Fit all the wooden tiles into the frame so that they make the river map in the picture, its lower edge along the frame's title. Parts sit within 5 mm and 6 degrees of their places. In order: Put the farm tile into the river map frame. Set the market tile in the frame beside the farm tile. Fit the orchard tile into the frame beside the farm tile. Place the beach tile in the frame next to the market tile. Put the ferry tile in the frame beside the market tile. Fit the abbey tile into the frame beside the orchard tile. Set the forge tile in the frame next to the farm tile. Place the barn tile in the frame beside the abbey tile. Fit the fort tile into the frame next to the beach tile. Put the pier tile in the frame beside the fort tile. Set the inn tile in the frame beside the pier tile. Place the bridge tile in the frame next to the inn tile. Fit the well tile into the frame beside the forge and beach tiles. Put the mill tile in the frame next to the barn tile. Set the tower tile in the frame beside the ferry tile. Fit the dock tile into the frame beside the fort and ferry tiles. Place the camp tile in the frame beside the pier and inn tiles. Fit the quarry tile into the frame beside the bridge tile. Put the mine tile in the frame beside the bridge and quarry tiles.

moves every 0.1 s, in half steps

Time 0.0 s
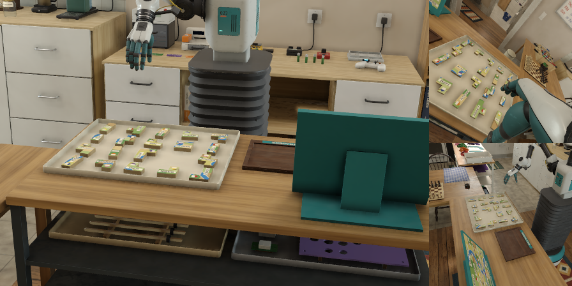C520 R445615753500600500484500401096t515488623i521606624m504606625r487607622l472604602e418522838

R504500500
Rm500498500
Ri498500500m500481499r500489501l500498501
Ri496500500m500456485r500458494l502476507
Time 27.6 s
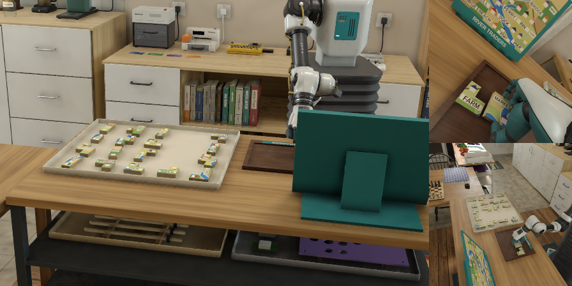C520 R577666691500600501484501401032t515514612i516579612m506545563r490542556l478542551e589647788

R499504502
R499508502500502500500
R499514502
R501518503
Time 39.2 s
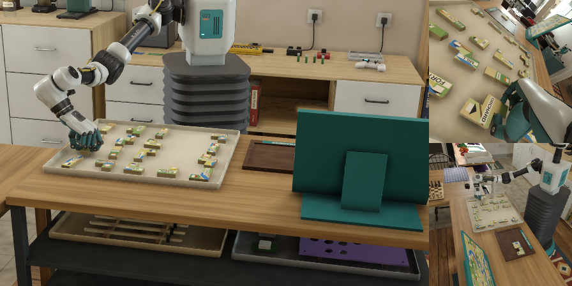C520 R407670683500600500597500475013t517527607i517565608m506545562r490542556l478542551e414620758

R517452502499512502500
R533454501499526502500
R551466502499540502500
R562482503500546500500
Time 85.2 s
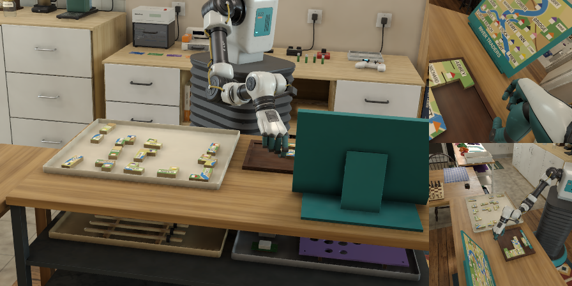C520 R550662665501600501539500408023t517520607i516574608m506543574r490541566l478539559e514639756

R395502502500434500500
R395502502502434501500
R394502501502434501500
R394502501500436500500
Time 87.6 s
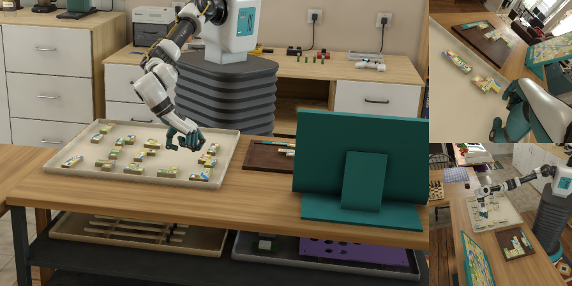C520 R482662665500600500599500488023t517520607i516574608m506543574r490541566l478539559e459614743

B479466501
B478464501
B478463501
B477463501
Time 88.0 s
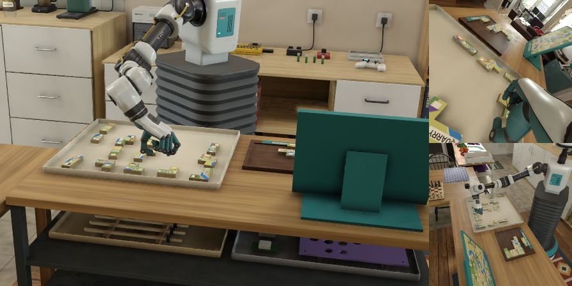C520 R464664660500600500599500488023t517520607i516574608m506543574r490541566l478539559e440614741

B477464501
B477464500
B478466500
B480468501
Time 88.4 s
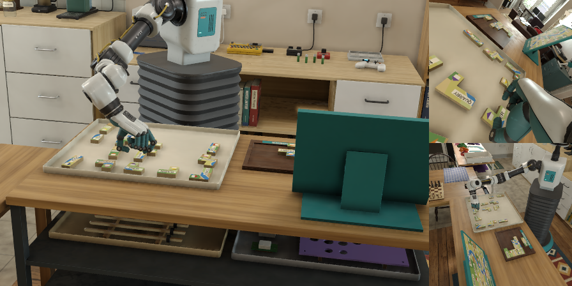C520 R447662660500600500599500488023t517520607i516574608m506543574r490541566l478539559e420614740

B482470501
R505498503 B484473500
B486477500
B488481500
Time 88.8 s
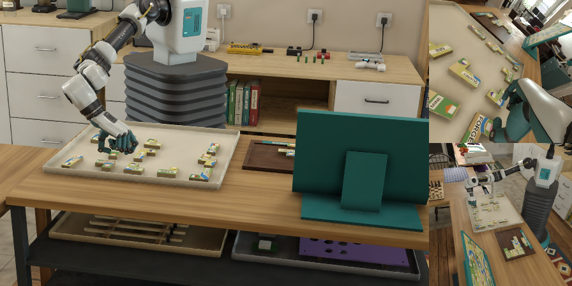C520 R434662658500600500599500488023t517520607i516574608m506543574r490541566l478539559e407614737

B490485501
R504498505 B493490501
B497495500
hold
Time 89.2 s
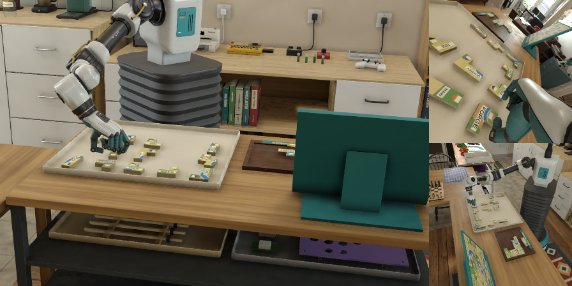C520 R430662657500600500599500488023t517520607i516574608m506543574r490541566l478539559e401614737

hold
hold
hold
hold
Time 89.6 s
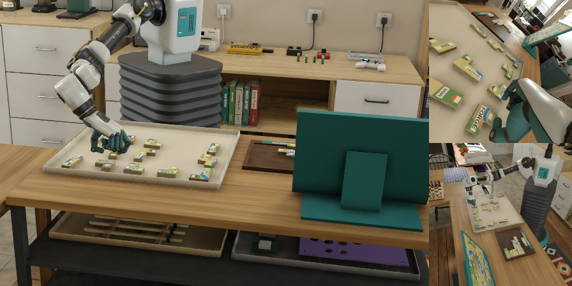C520 R430662657500600500599500488023t517520607i516574608m506543574r490541566l478539559e401614737

hold
R503498504
hold
hold
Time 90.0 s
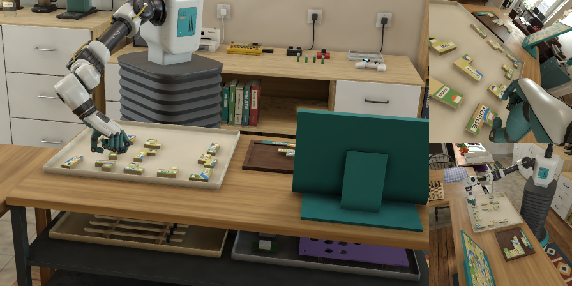C520 R430662657500600500599500488023t517520607i516574608m506543574r490541566l478539559e401614737

R498510504
R494522503
R494532503
R495532502
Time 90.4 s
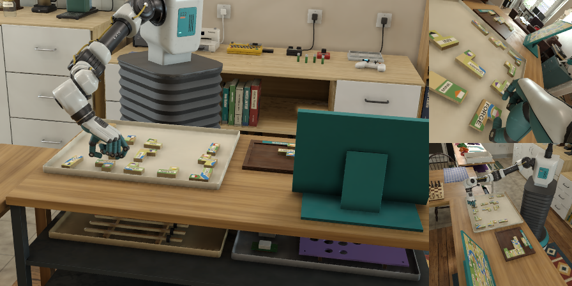C520 R429667657500600500599500488023t517520607i516574608m506543574r490541566l478539559e402615737

R498532504
R500528504
R502520505
R503510504
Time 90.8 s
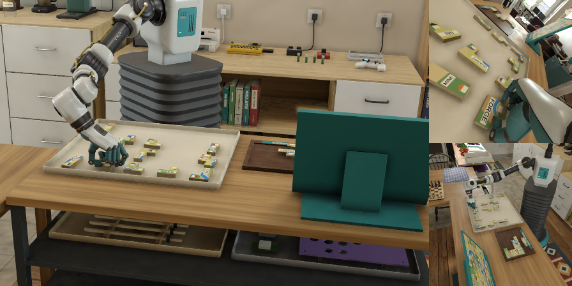C520 R428672657500600500599500488023t517520607i516574608m506543574r490541566l478539559e404617737

R503504504
hold
hold
Rt501506500i501494500
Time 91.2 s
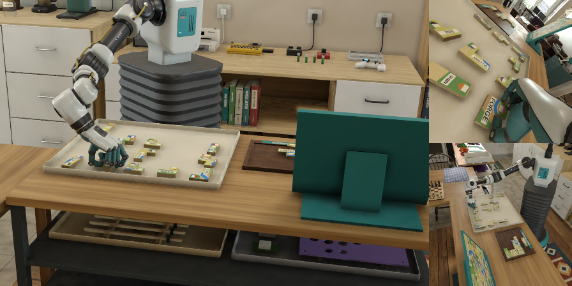C520 R428673657500600500599500488023t517520607i516574608m506543574r490541566l478539559e405617737

Rt501512500i502488500
Ri502488500
Rt500508500i500495500
Rt499497498i500498498
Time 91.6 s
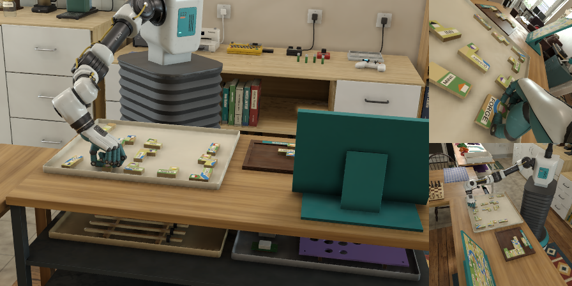C520 R428673657500600500599500488012t517528608i517566609m506543574r490541566l478539559e405617737

Rt500501497i501494496m500500498r500500498l501501498
Rt501505496i502491495m500500497r500500497
Rt501507497m500500497l501501497
Rt501510497i502489496m500500497r500500497
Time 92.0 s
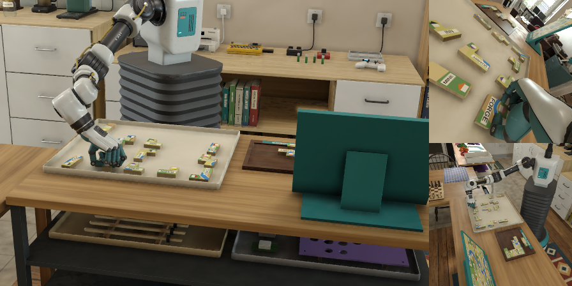C520 R428673657500600500599500488012t518527606i518565607m506543571r490541563l479540557e405617737

Rm500500497r500500497l500500498
Rm500500497l500500498
Rt500509496m500500497r500500497l500500498
hold
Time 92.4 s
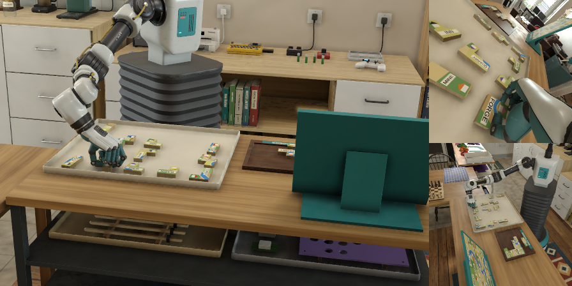C520 R428673657500600500599500488012t518527607i518565608m506544567r490541560l479540554e405617737

Rm500500497r500501497l500501498
hold
hold
R501496507m500501498r500501498l500501498
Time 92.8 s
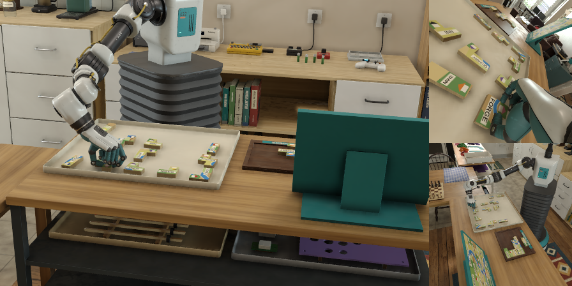C520 R428673657500600500599500488012t518527607i518565608m506544564r490541557l478541552e405617737

hold
hold
hold
R503486504
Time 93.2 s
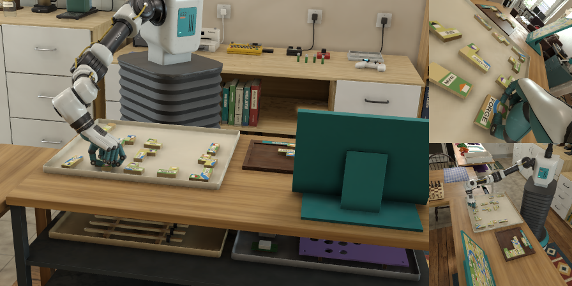C520 R428673658500600500599500488012t518527607i518565608m506545563r490542556l478542551e404617737

R504474505
R512460504
R526452507
R557454516500502500500
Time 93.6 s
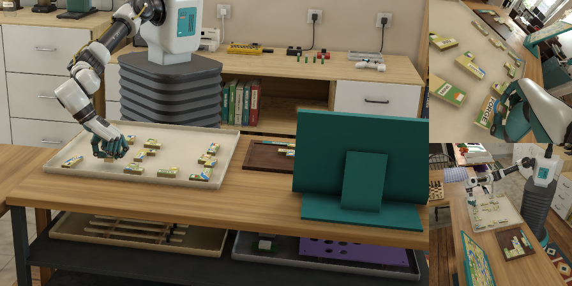C520 R431665658500600500599500488012t518527607i518565608m506545563r490542556l478542551e401615737

R586466524
R604482529502502501500
R611494528
R615498530500502500500
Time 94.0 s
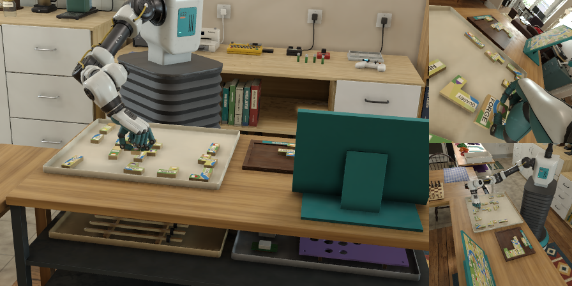C520 R452661663500600500599500487012t518527607i518565608m506545563r490542556l478542551e405621739

R613500529
R613500529500502500500
R615500530
R613500529500502500500
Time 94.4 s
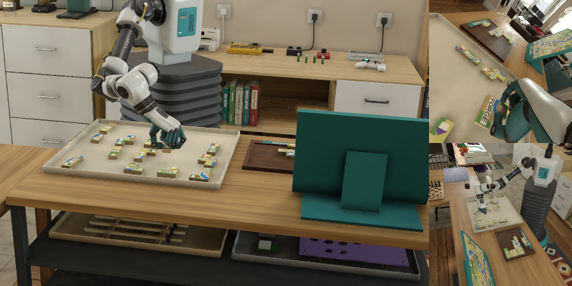C520 R474661669500600500599500486012t518527607i518565608m506545563r490542556l478542551e419630741

R615500530500502500500
R613500529
R613500529500502500500
R614500527
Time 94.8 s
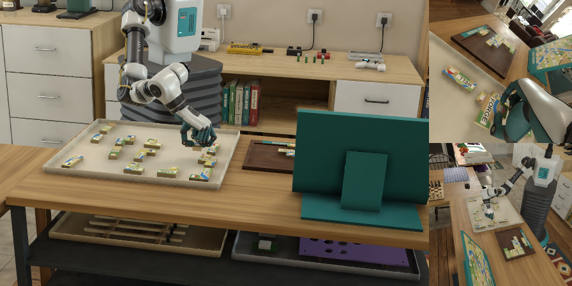C520 R497661675500600501599500484012t518527607i518565608m506545563r490542556l478542551e439637744

R614500527500502500500
R613500529
R613500529500502500500
R613500529
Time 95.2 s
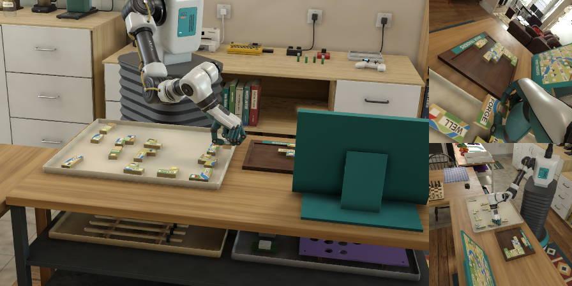C520 R519661681500600501599500483012t518527607i518565608m506545563r490542556l478542551e460637749

R611500528499502502500
R607502528499502502500
R594500524
R566500516
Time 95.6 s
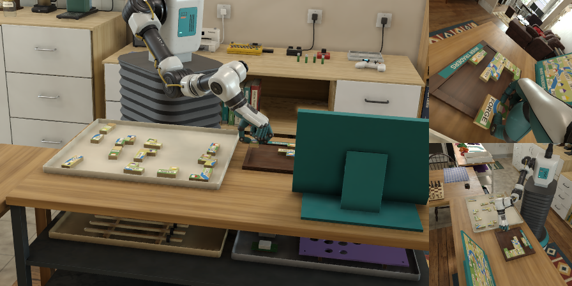C520 R539661686499600501598501482012t518527607i518565608m506545563r490542556l478542551e477632754

R537500508
R517500502
R506502501
hold
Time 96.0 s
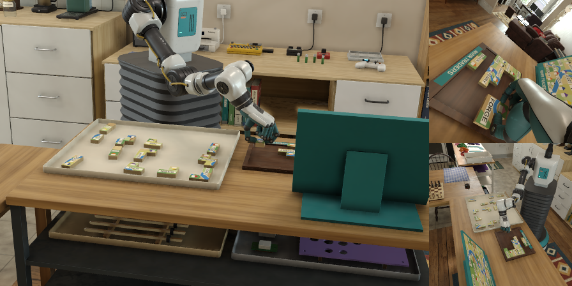C520 R542661686500600501598500482012t518527607i518565608m506545563r490542556l478542551e481630754

hold
hold
hold
B503506500
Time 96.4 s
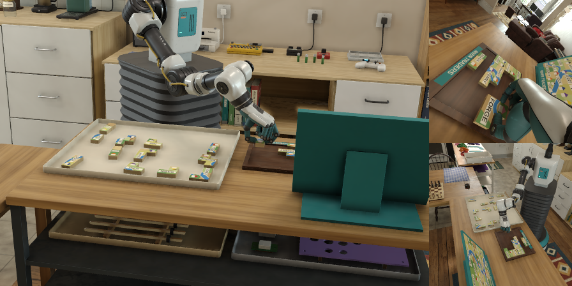C520 R542661686500600501598500482012t518527607i518565608m506545563r490542556l478542551e480630754

B509517499
B515530499
B520540499
B524548499
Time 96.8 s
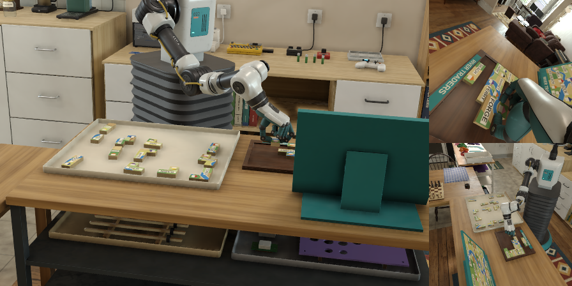C520 R557661690500600501598500482012t518527607i518565608m506545563r490542556l478542551e493630757

B527553498
B528556498
B527555498
B525551499
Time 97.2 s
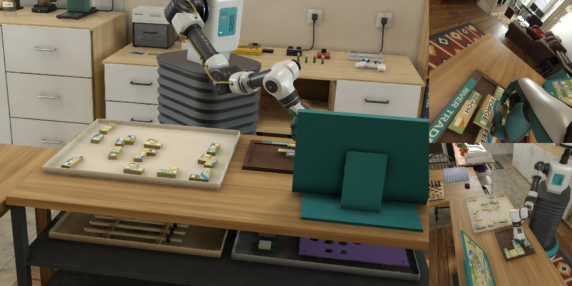C520 R582661695500600500598500481012t518527607i518565608m506545563r490542556l478542551e518630763

B522544499
B517533499
B512524501
R495512484503502499500 B506512500
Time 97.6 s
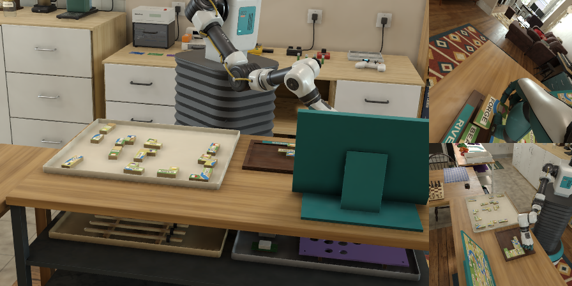C520 R596661699499600500598501481012t518527607i518565608m506545563r490542556l478542551e534629766

Rt501509496m500501500r499501500
hold
hold
hold
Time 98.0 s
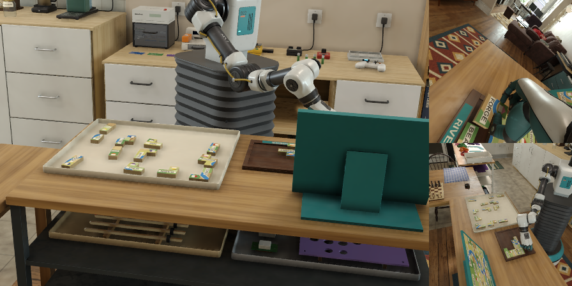C520 R596661699500600501598500480013t519527607i518565608m506545563r489543556l478542551e534629765

hold
hold
hold
hold
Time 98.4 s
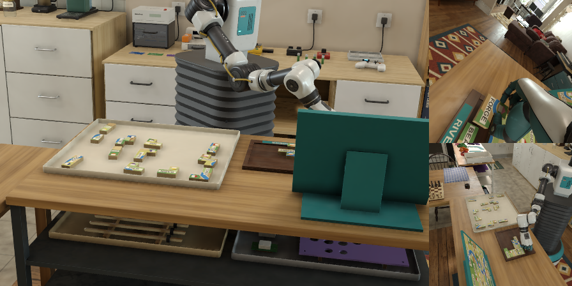C520 R596661698500600501598500480013t519527607i518565608m506545563r489543556l478542551e534629765

R506516501500498500500
R509528500502496501500
R511538501501494503500
R512536499501494503500
